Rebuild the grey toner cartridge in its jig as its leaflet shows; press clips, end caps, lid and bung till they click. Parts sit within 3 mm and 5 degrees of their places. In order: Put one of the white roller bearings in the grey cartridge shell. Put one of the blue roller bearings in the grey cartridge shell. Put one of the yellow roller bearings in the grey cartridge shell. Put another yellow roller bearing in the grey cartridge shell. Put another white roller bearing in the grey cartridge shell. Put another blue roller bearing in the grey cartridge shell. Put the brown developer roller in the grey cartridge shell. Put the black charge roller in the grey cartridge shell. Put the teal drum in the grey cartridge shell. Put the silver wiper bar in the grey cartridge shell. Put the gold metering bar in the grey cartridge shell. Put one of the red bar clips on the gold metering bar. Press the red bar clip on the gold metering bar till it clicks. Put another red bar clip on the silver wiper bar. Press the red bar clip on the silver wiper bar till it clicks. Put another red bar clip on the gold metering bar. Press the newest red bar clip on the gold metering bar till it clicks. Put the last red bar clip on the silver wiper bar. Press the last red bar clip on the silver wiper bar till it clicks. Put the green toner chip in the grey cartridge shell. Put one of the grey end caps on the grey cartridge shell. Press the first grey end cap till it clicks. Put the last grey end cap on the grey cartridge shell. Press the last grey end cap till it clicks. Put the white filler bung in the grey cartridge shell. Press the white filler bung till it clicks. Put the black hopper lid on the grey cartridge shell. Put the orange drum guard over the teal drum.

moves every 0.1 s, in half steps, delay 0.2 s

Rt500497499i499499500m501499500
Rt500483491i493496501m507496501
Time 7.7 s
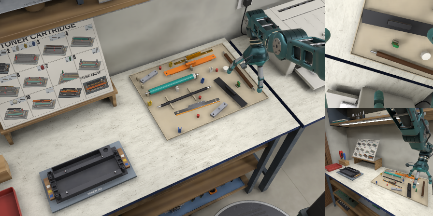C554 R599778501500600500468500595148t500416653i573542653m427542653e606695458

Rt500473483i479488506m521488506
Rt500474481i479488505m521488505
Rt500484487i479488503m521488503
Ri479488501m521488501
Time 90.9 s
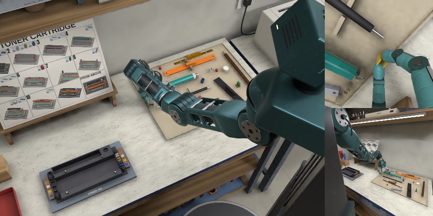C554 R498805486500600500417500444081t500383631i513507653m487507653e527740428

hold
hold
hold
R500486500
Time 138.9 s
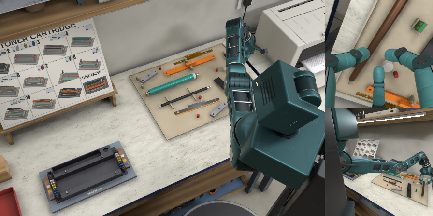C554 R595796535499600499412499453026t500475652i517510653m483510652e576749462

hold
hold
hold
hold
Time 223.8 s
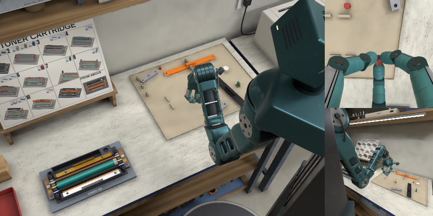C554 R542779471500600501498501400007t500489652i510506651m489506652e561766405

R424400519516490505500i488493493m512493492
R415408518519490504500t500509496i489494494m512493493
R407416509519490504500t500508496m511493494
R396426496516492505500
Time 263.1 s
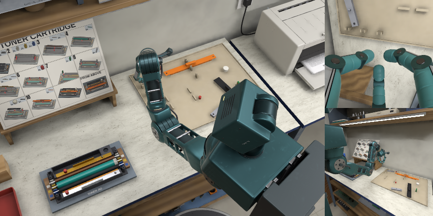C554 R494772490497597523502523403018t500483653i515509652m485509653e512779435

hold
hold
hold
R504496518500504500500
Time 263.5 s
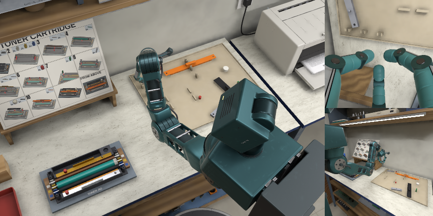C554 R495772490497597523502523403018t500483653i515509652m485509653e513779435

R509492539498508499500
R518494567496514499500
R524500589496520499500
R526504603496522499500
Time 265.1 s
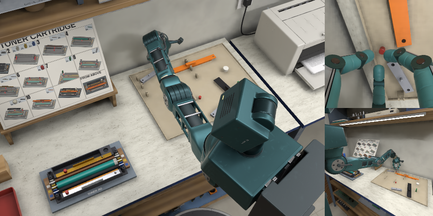C554 R507799538505599515470515406018t500483653i515509652m485509653e522755452

hold
R500508497500502500500
R500520497
R500528497
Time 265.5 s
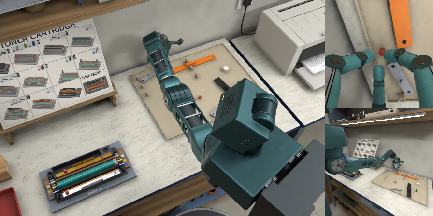C554 R507800538505599515470516406018t500483653i515509652m485509653e522756451

R500528500
R500522500
R500514500
R500508500
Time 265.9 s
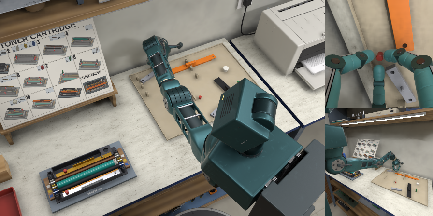C554 R507806537505599515469516406018t500483653i515509652m485509653e522758451

hold
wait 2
Rt500505500i496498500m504498500
Rt500508496i490494495m510494495
Rt500502500i499499500m502499500
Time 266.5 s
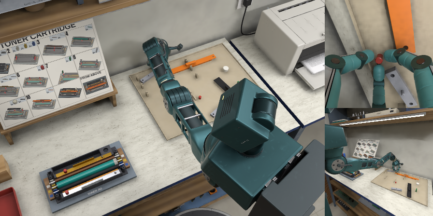C554 R507807537505599515469516406018t500483653i515509652m485509653e522758451

Rt500503499i497498498m503498498
Rt500512495i486492492m514492492
Rt500522487i473485480m526485480
Rt500524484i471483476m529483476
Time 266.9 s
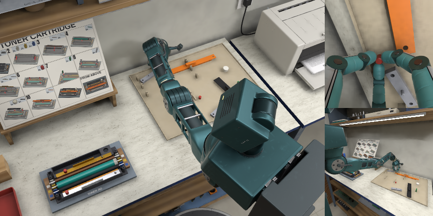C554 R507807537505599515469516406010t500487652i512507652m488507652e522758451

Rt500521486i474485480m526485479
Rt500519489i477487483m524486482
Rt500518489
Ri478487484
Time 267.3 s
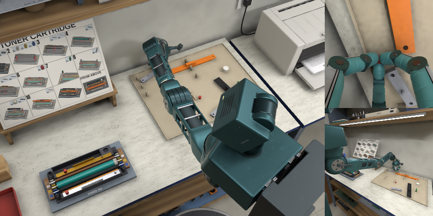C554 R507807537505599515469516406004t500490650i509505650m490506650e522758451

Rt500517489m523487483
Rt500517490i479488485
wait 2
R500502500
hold
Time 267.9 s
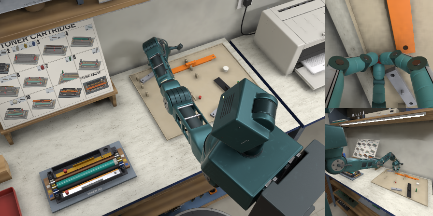C554 R507807537505599515469516406004t500490651i509505650m490506651e522758451

Rm522487484
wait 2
R500500500
R500492500e500488500
R500480500e500476500
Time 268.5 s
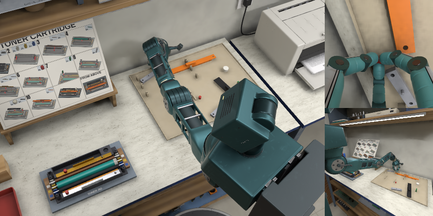C554 R507807537505599515469516406004t500490651i509505650m490506651e522758451

R500468500e500464500
R500460500t500510494i485491489m516491489e500458500
R500448500t500509495i486492491m514492491e499452502
R500440500t500496502i503502502m497502502e499452502
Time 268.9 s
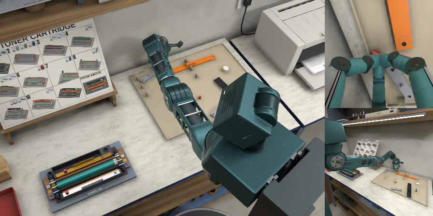C554 R507802537505599515469516406000t500494649i505503648m495503648e522754451

R500446500t500494504i505503504m495503504e499454502
R500456500t500495503e500456500
R500456500e500454500
R500454500t500499500e500454500
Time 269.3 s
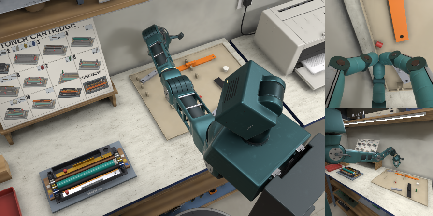C554 R507790537505599515469516406004t500489652i509505651m491505651e522744451

R500454500e500454500
R500458500e500456500
R500458500e500458500
R500456500e500458500
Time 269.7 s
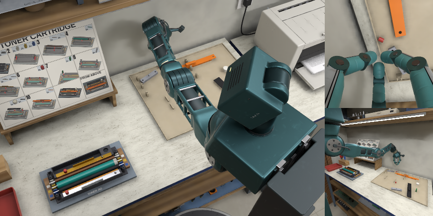C554 R507781537505599515469516406008t500488652i511506653m489506653e522734451

R500458500e500458500
R500460500e500458500
R501458498e500458500
R500456500e498456499
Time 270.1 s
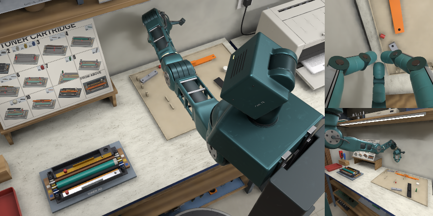C554 R507773537505599515469516406008t500487652i511506653m489506653e522725451

R498456499e498454499
R498456499e498454499
R500462500e500456500
R500474500e500464500
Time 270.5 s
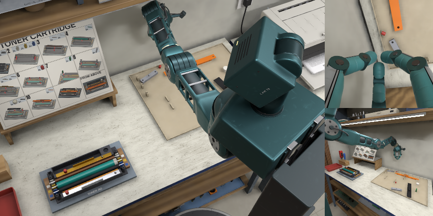C554 R507763537505599515469516406008t500487652i511506653m489506653e522715451

R501486498e499480502
R500494500e500494500
hold
hold
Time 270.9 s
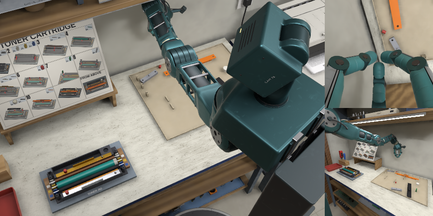C554 R507757537505599515469516406008t500487652i511506653m489506653e522708451

hold
hold
R496488482500496500500
R490478463498494499500
R484484437498490499500
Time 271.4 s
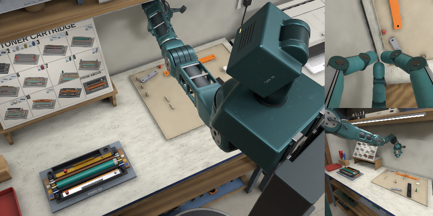C554 R507757537505599515469516406008t500487652i511506653m489506653e522708451

R479492416497488500500
R478502400497486500500
R477502389497484500500
R478504380496484499500
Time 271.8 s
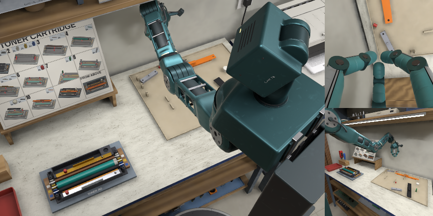C554 R504754525504599515475515404008t500487652i511506653m489506653e522724443

R478502378496482499500
R476502376496482499500
R473504377494484498500
R471504380494484498500
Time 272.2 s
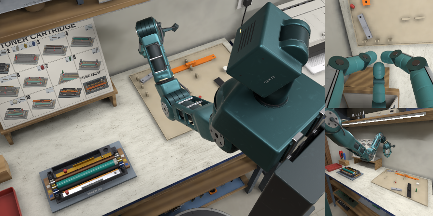C554 R498754501502599515487515402008t500487652i511506653m489506653e520741430

R467502382494484501500
R462504381494486501500
R457506382496488499500
R449510386498488499500
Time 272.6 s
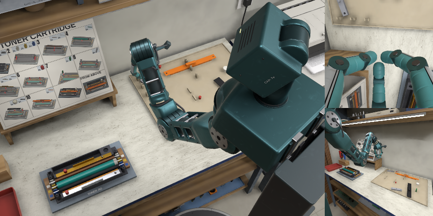C554 R492755475500599513499513401008t500487652i511506653m489506653e518750417

R440512392500486500500
R436518397500486500500
R438528398499490502500
R441538401496492499500
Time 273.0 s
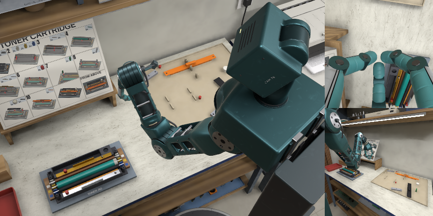C554 R480757451499599512509512401008t500487652i511506653m489506653e513755403

R447550402492494497500
R449562411494494498500
R448576422496494499500
R452588440497494500500
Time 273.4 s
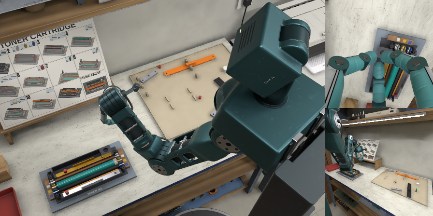C554 R467765430499599510515510402008t500487652i511506653m489506653e511758390

R461598459
R473590476499496502500
R485568487
R494540495499498502500
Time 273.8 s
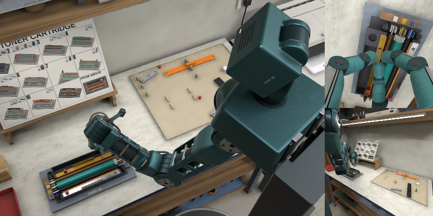C554 R457783417499600509519509402008t500487652i511506653m489506653e515762382

R498516499
R500504503
hold
hold
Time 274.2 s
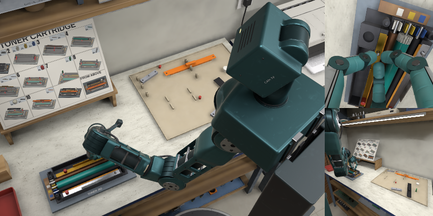C554 R455793415499600508521508402008t500487652i511506653m489506653e518763381

hold
hold
R500498500
hold
R500498500
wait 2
Rt500491500i506504500m494504500
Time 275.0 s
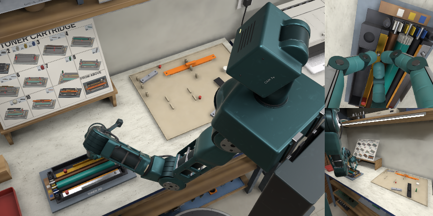C554 R455793415499600508521508402008t500487652i511506653m489506653e518763381

hold
hold
hold
hold
hold
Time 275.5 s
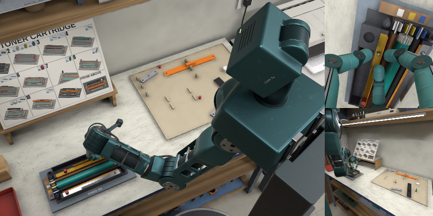C554 R455793415499600508521508402022t500479652i516509653m484509653e518763381

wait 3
R506480509502502501500
R514460522504502501500
R530452551506502502500
R546454576507504500500
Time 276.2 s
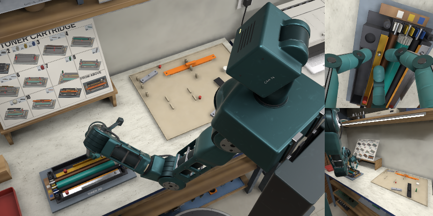C554 R455790417498600509520509402023t500479652i517510653m483510653e518763381

R561464593509506501500
R567474598509506501500
R569484599510504500500
R568488601512504501500
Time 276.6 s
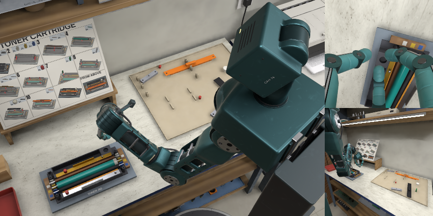C554 R464782430497599514517514402023t500479652i517510653m483510653e521763386

R565492601510504503500
R562490605510506503500
R559490607510506500500
R553490610510504500500
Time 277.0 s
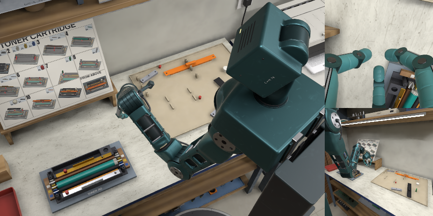C554 R481779455497598521513521403023t500479652i517510653m483510653e527764391

R547492613509504501500
R543492615509504501500
R534492616509504501500
R528492619509504501500
